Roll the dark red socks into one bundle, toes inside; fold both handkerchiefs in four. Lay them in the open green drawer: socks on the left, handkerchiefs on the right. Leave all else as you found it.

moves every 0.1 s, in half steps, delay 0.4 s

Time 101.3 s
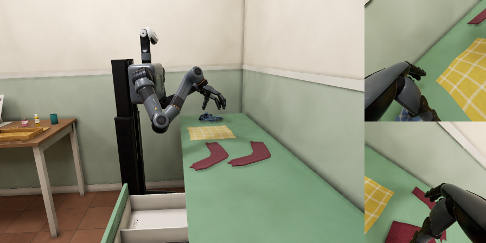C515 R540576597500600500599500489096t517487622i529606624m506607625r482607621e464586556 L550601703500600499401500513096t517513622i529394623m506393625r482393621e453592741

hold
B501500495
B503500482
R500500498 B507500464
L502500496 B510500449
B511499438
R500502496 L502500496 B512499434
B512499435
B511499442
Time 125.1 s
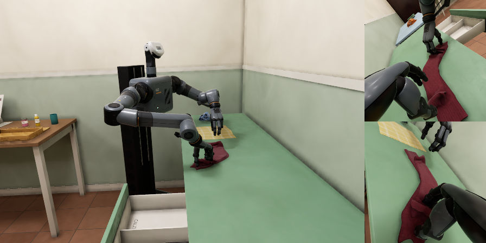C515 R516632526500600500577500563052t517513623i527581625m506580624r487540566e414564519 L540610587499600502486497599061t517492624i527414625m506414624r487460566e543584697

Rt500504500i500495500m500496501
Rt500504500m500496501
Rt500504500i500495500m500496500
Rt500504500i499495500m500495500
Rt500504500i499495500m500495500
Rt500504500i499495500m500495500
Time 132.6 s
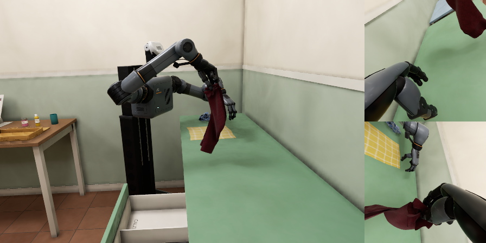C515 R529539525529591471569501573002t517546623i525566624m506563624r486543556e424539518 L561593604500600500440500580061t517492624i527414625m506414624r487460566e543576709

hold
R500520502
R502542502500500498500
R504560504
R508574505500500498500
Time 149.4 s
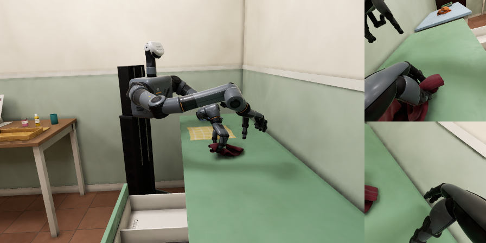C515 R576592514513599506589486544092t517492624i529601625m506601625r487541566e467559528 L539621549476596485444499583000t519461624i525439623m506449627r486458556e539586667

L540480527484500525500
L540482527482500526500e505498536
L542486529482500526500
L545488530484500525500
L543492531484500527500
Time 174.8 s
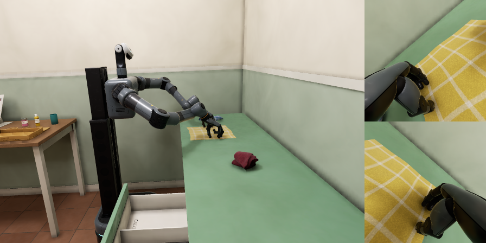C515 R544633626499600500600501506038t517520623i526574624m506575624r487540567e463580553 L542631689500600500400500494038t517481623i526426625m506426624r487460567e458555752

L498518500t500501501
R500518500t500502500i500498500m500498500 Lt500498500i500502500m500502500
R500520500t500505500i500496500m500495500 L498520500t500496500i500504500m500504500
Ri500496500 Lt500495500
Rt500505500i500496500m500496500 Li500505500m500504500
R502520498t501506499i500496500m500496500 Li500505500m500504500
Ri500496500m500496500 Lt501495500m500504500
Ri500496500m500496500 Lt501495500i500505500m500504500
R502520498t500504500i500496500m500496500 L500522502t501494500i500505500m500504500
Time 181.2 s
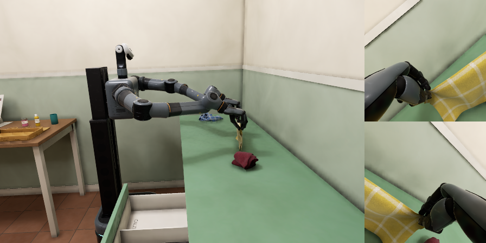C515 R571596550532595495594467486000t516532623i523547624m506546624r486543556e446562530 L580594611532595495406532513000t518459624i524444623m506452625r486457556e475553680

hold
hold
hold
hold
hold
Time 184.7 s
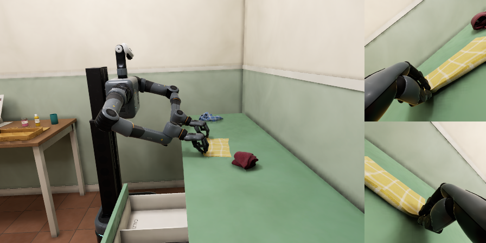C515 R521630557542590494589457487000t516533623i524548624m506550623r487542559e405570521 L530628617542591494410542513000t519458623i525442623m506449624r487458558e475568710

hold
hold
hold
hold
R492482501 L494482500
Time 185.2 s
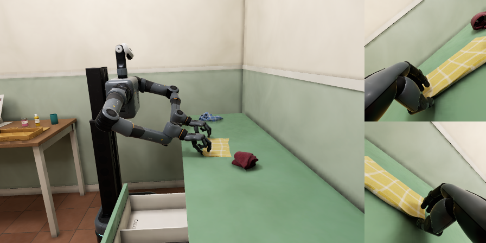C515 R521630557542591494590458487025t517526623i525567624m506567624r487540567e405570521 L530628617542591494410542513024t517474624i525433624m506433624r487459567e475568710

R486464501 L486460503t500503500i500497500m500497500
R482448505 L483444509t500508500i501491500m500491500e504472522
R485438511500498502500t500496500i500503500m500504500e499430490 L487436517500500502500t500511500i501489500m500488500e504462526
R499438518501492510500i500504500e522408494 L505438532501496514500e503458534
R516444527499486518500e546390502 L520444547502492526500e499456538
R529448534500484524500e557396511 L529452558505492532500e495456541
R535446533500484526500e549436512 L531456566505492532500e491456543
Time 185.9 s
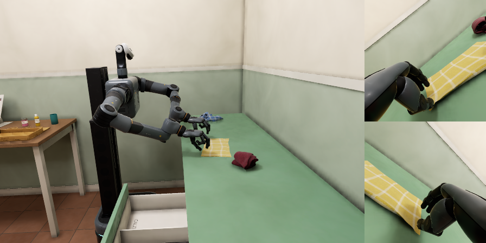C515 R519623558542590494589457487025t517526623i525567624m506567624r487540567e403563519 L527621618542591494410542513031t517477624i526429625m506430624r487459567e476565712

R536444529500484526500e541488505 L528464578504492526500e488464553
R533446529500484526500e544522502 L525470588501494518500e481470564
R527456530500484524500 L520482595501496510500e470476571
R522464528500486520500 L518488601500498506500
R518472521501490514500 L516492601500498504500
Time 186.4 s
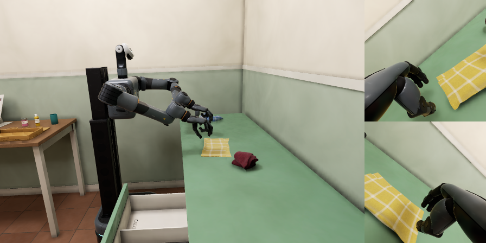C515 R523608564527596498596473497032t517523623i526571624m506571624r487540567e414539520 L531606631521598498403521508047t517485624i526421625m506420624r487459567e475553723

R513480515501494508500 L514494599
R507488507500496504500 L512494601502498502500e453484560
R502496502500498502500 L512494601502498504500e452476554
L512492599500496504500
L512492601500496504500
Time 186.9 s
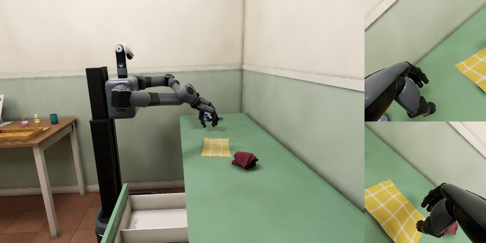C515 R530596572508600501599492510033t517523623i526571624m506571624r487540567e424546521 L536601657511599499401511504047t517485624i526421625m506420624r487459567e466547742

R498500500 L512496601500498504500
L514494601500498504500
L514494601500498504500
L514494601500498504500e460480523
L514494601e463478519
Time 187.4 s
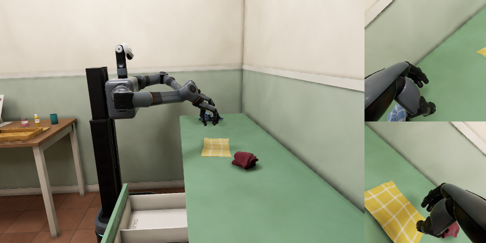C515 R531595573505600501599495512033t517523623i526571624m506571624r487540567e427548521 L540600685508600499400508502047t517485624i526421625m506420624r487459567e453543757

L514494599502498502500
L512494601500498504500
L512494601500498504500
L514492601500496504500
L514494599
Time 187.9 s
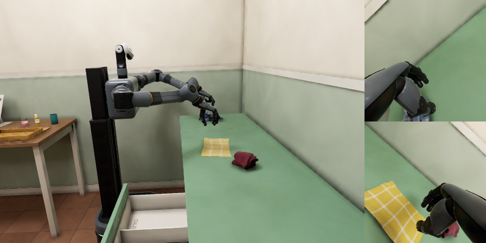C515 R531595573505600501599494512033t517523623i526571624m506571624r487540567e426548521 L543598714505600499400505501047t517485624i526421625m506420624r487459567e441538764

L512494593500498502500
L511494583502498504500
L509496565
L506498548
L503498534500498500500
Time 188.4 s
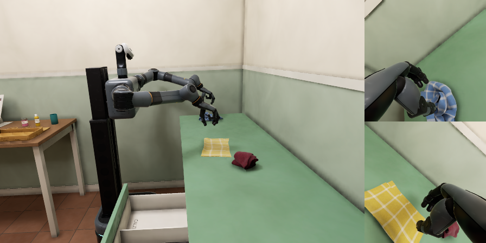C515 R531595573505600501599494512033t517523623i526571624m506571624r487540567e426548521 L547596741502600499400502498047t517485624i526421625m506420624r487459567e435537767

L502498524
L501498514e504494498
hold
hold
L500500498
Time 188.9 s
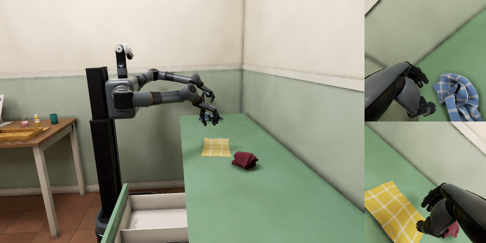C515 R531595573505600501599494512033t517523623i526571624m506571624r487540567e426548521 L549595758500600500400500497047t517485624i526421625m506420624r487459567e435537767

hold
R502500504502500500500
R511502515510500501500
R521504530522500500500
R532504544534502501500
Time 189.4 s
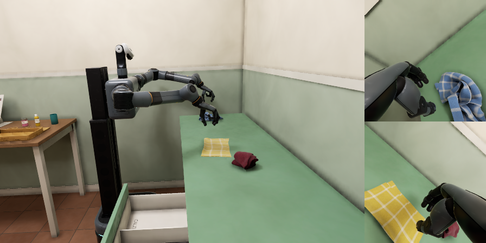C515 R531595573505600501599494512033t517523623i526571624m506571624r487540567e426548521 L549595760500600500400500497047t517485624i526421625m506420624r487459567e435536767

R539504559544502502500e531564514
R544502573552502502500e540578523
R547500580558502503500e541580531
R547496586561502505500e543582541
R543496587561502507500e542576547
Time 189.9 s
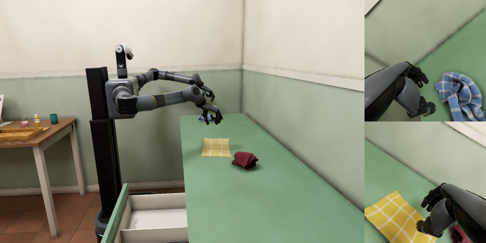C515 R536596581504598521599493510033t517523623i526571624m506571624r487540567e430554522 L549595760500600500400500497047t517485624i526421625m506420624r487459567e435536767

R539494583559502507500e538568549
R534490573551502508500e532560550
R525492562543500507500
R518494547533500505500
R510494529520502504500
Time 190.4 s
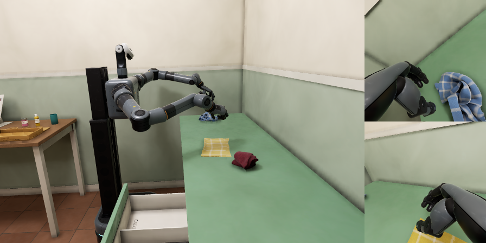C515 R549594607500572569600495505033t517523623i526571624m506571624r487540567e442575532 L549595760500600500400500497047t517485624i526421625m506420624r487459567e435536767

hold
R500500502502500500500
hold
hold
L505512488500498502500
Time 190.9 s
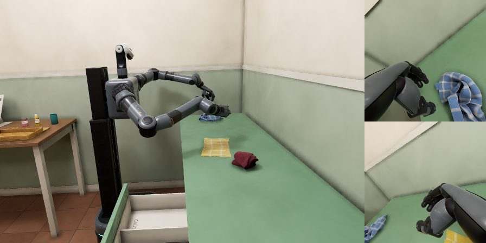C515 R554592621497547588600500503033t517523623i526571624m506571624r487540567e449586542 L549595760500600500400500497047t517485624i526421625m506420624r487459567e435536767

L510526473500496502500
L515540459500494500500
L518548448500492500500
L518554448500492500500
L516556453500492500500
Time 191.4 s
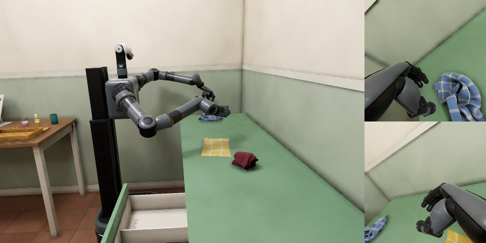C515 R554592621497547588600500503033t517523623i526571624m506571624r487540567e449587543 L550597758500600500400500496047t517485624i526421625m506420624r487459567e436537767

L511556467
L507556481
L502554494
L498554498e508520495
L500548500e510514495
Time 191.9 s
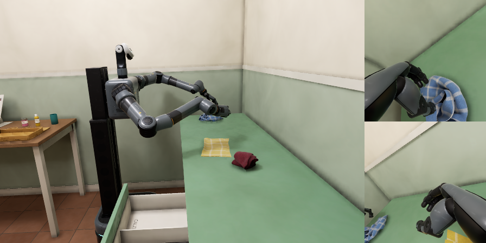C515 R554592621497547588600500503033t517523623i526571624m506571624r487540567e449587543 L555611745499600500401499489047t517485624i526421625m506420624r487459567e443543764

L500538498
L500518500
L500504500
hold
hold
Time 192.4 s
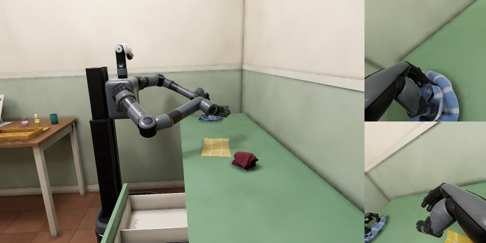C515 R554592621497547588600500503033t517523623i526571624m506571624r487540567e449587543 L555625744499600500401499489047t517485624i526421625m506420624r487459567e447549762

Lt500494500i500505500m500504500
hold
Lt500494500i500505500m500505500
Lt500496500i500505500m500504500
Lt500496500i500505500m500504500
Lt500496500i500505500m500504500
Lt500496500i500505500m500504500
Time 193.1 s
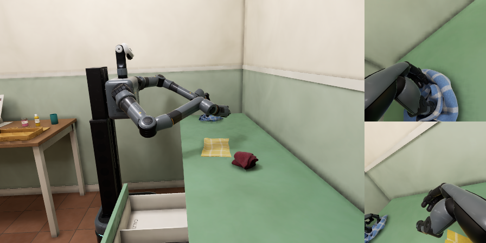C515 R554592621497547588600500503033t517523623i526571624m506571624r487540567e449587543 L555626744499600500401499489040t517481624i526425625m506423624r487459567e447550761

Lt500496500i500505500m500504500
Lt500496500i500505500m500504500
Lt500496500i500505500m500504500
Lt500495500i500505500m500504500
Lt500495500i500505500m500504500
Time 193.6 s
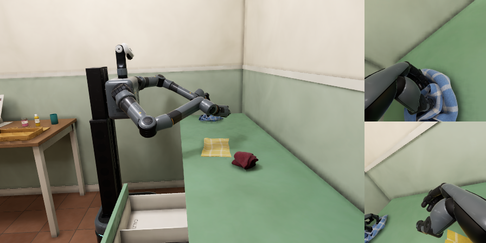C515 R554592621497547588600500503033t517523623i526571624m506571624r487540567e449587543 L555626744499600500401499489028t517475624i525432625m506430624r487459567e447550761

Lt500495500i500505500m500504500
Lt500495500i500505500m500504500
Lt500495500i499505500m500504500
Lt500495500i499506500m500504500
Lt500495500i499506500m500504500
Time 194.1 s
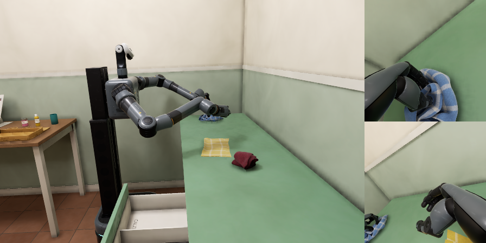C515 R554592621497547588600500503033t517523623i526571624m506571624r487540567e449587543 L555626744499600500401499489014t517469624i525440625m506436624r487459567e447550761

Lt500494500i499506499m500504500
Lt500493499i499506498m500505500
Lt500494499m500505500
Lt501496499i500503499m500506500
Lm500506499
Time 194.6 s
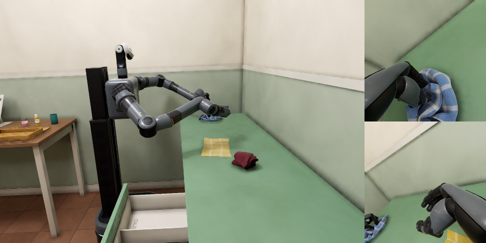C515 R554592621497547588600500503033t517523623i526571624m506571624r487540567e449587543 L555626744499600500401499489002t517463624i524447626m506442624r487459567e447550761

Lm500507499
Lt501487496i499507497m500504497r500500499
Lt502478493i499511496m500507495r500500497
Lt503472489i499514494m500510493
Lm500511494r500500497
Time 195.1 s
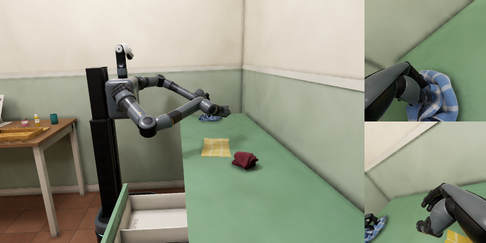C515 R554592621497547588600500503033t517523623i526571624m506571624r487540567e449587543 L555626744499600500401499489000t516463625i524447626m506447626r487459567e447550761

Lr500500497
Lr500500497
Lr500500497
Lr500500497
L500492498
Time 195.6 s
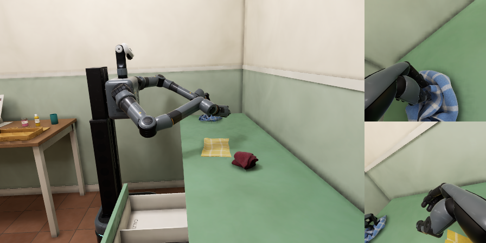C515 R554592621497547588600500503033t517523623i526571624m506571624r487540567e449587543 L555626744499600500401499489000t516461625i524447626m506448625r487459564e447550761

L500476494r500499498
L499454488r500499498
L499436482
L498424478r500499499
L498410472
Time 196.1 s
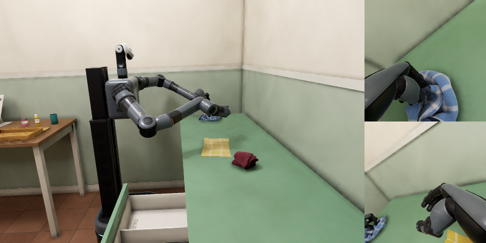C515 R554592621497547588600500503033t517523623i526571624m506571624r487540567e449587543 L555626743499600500401499489000t516461625i524446626m506448625r487459559e447550761

L498404472r500499499
L500400472e498460496
L500400472e503460492
L499400468e503468492
L499402464502500500500e507472489
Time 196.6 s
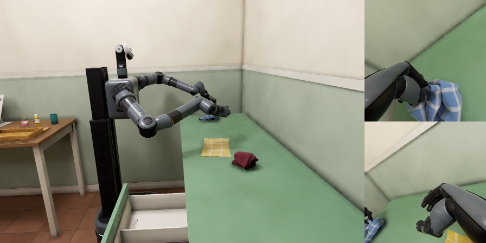C515 R554592621497547588600500503033t517523623i526571624m506571624r487540567e449587543 L555608738500600500401500489000t516461625i524446626m506448625r487458557e445543763

L499406460e511470485
L498410450e513470483
L497414440500504498500
L496422432500508494500
R500500500 L496430426499512492500
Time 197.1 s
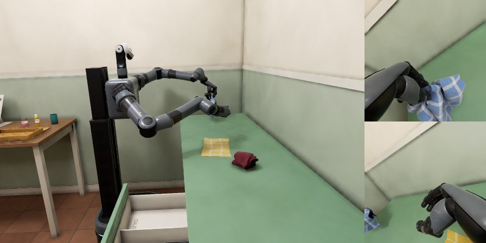C515 R554592621497547588600500503033t517523623i526571624m506571624r487540567e449587543 L554581730500600500401500489000t516461625i524446626m506448625r486457556e445533761

L495438420499512492500
L495442414499512492500
L495446412499512492500e520478472
L495448412499512492500
L495448412499512490500
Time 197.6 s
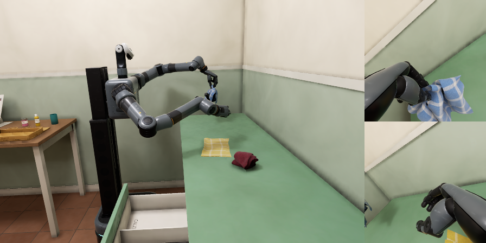C515 R554592621497547588600500503033t517523623i526571624m506571624r487540567e449587543 L554558713504600500400504494000t516461625i524447626m506448625r486457556e449527756

L495448416499512490500
L496454424499510492500
L497462436500508494500
L498470450500508496500e512484475
L497480468500506496500
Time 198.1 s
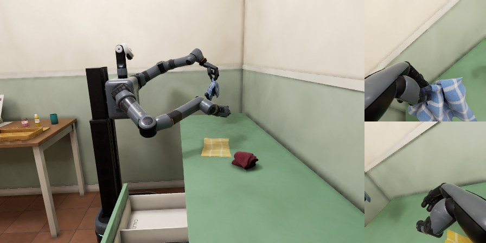C515 R554592621497547588600500503033t517523623i526571624m506571624r487540567e449587543 L553543688512599499401512506000t516461625i524447626m506448625r486457556e455522748

L499488482
L500494494
hold
hold
hold
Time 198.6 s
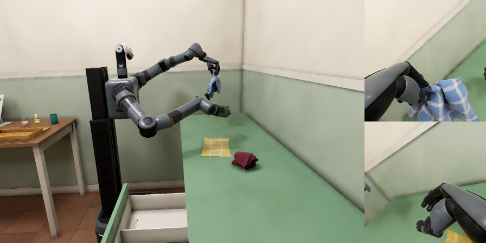C515 R554592621497547588600500503033t517523623i526571624m506571624r487540567e449587543 L552533672517599498402517514000t516461625i524447626m506448625r486457556e460518741

hold
hold
hold
hold
hold
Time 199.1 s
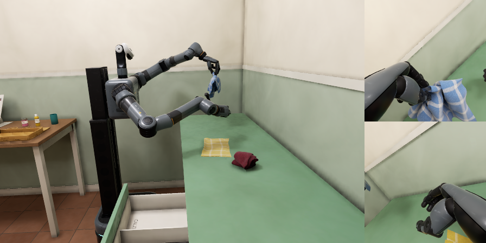C515 R554592621497547588600500503033t517523623i526571624m506571624r487540567e449587543 L552533671517598498403517514000t516461625i524447625m506448625r486457556e460518740

hold
hold
hold
hold
hold
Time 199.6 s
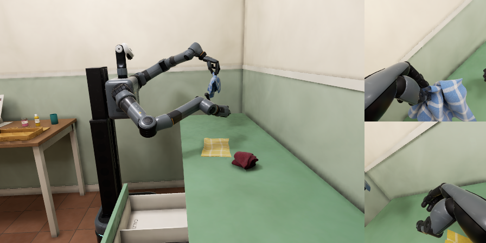C515 R554592621497547588600500503033t517523623i526571624m506571624r487540567e449587543 L552533672517598498403517514000t516461625i524447625m506448625r486457556e460518740

hold
hold
hold
hold
hold
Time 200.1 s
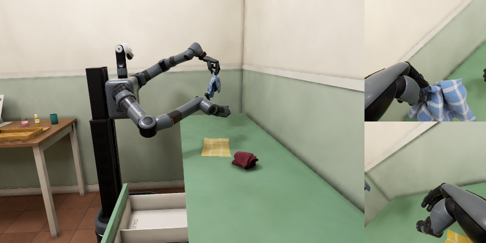C515 R554592621497547588600500503033t517523623i526571624m506571624r487540567e449587543 L552533672517598498403517514000t516461625i524447625m506448625r486457556e460518740

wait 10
R496496504500504500500t500497500i500502500m500503500 L500500498500494500500
R493492511502506500500t500493500i501507500m500507500 L500500498500488500500
R489490517502508500500 L498500500500482500500
R486486521502510500500 L498498500500476500500
R482484528502512500500 L500498500502472500500
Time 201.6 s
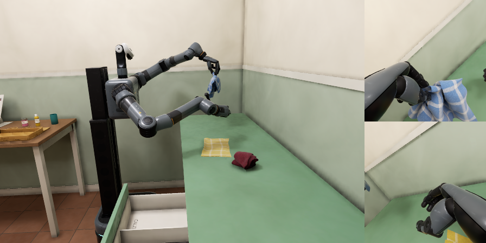C515 R554592621497547588600500503033t517522623i526571624m506571624r487540567e449587543 L552533672517598498402517513000t516461625i524447625m506448625r486457556e460518740

R481482532504514500500 L500500498502468500500
R481480532504514500500 L500500498500466500500
R481480532504514500500 L500500498500466500500
R481480532504514500500 L500500500500468500500e508486469
R482480530504514500500 L500498500500470498500
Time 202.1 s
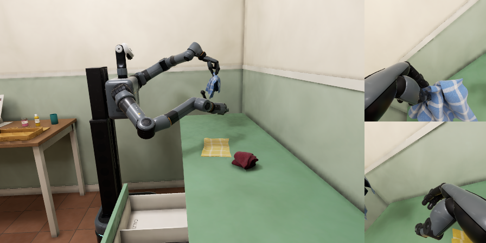C515 R551588627506545589600500494046t517516623i526578624m506578624r487540567e446588542 L552533671517598502402517492000t516461625i524447625m506448625r486457556e462516737

R484484525504512500500 L500500498500474500500
R488486521504510500500 L500500500502478500500
R491490517502508500500 L500500500502484500500
R493494511 L500500500500488500500
R496498504500502500500 L500500500
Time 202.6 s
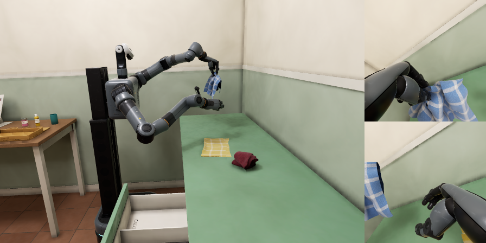C515 R546582635518542589598500480046t517516623i526578624m506578624r487540567e445597548 L552533671516598506409518463000t516461625i524447625m506448625r486457556e464513729

hold
hold
hold
hold
hold
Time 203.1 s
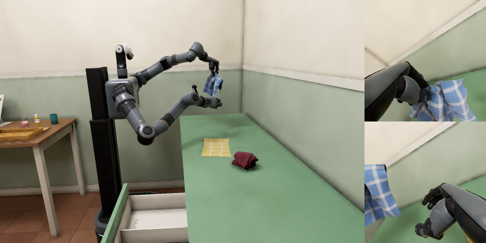C515 R544580638523541588597500475046t517516623i526578624m506578624r487540567e444600552 L552533671515598509414517452000t516461625i524447625m506448625r486457556e466513724

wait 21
R502496520500496500500
R507490540500494500500
R513486555500492500500
R513482561500490500500
R511478559
R510474551500498498500
R507476542
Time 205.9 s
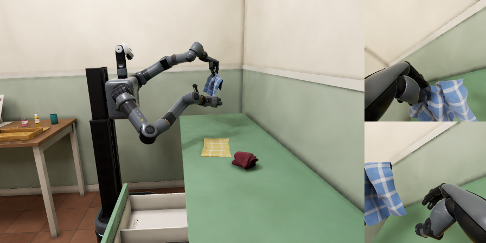C515 R545579644520541589598500478046t517516623i526578624m506578624r487540567e447600554 L552533671515598509414518453000t516461625i524447625m506448625r486457556e466513724

R504480530
R503488516
hold
R500500500
R498500500
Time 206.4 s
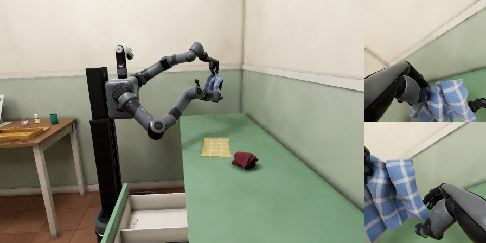C515 R548573658516541590599499483046t517516623i526578624m506578624r487540567e457598564 L552533671515598509414518453000t516461625i524447625m506448625r486457556e466513724

hold
hold
Rt500503500i500498500m500498500
Rt500506500i500496500m500495500
Ri500496500
Rt500504500i500496500m500496500
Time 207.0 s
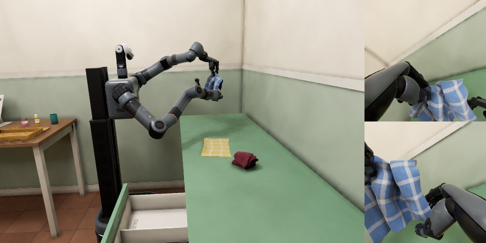C515 R548572659516541590598499483046t517516623i526578624m506578624r487540567e458597566 L552533671515598509414517453000t516461625i524447625m506448625r486457556e466513724

Rt500503500i500496500m500496500
Rt500503500i500496500m500496500
Rt500503500i500496500m500496500
Rt500503500i500496500m500496500
Rt500503500i500496500m500496500
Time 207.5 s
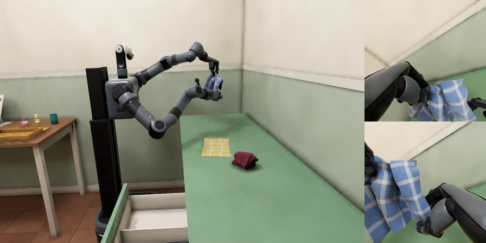C515 R548572659516541590598499483035t517522623i526574624m506573624r487540567e458597566 L552533671515598509414517453000t516461625i524447625m506448625r486457556e466513724

Rt500503500i500496500m500496500
Rt500503500i500496500m500496500
Rt500503500i500496500m500496500
Rt500504500i500496500m500496500
Rt500504500i500496500m500496500
